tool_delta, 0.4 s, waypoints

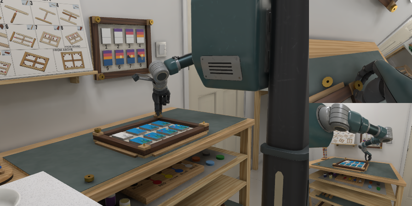R 5 293 1292, -2 100 0, 9 0 100, 18, tips 15 30 125, 24 63 125, 6 63 125, -10 43 56, -22 41 51. Base. Camera 357, -1 19 98, 100 4 0

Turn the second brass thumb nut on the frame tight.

R500500500499499554485t503518495i498491497m500493497r500500499l501499501 B500501500
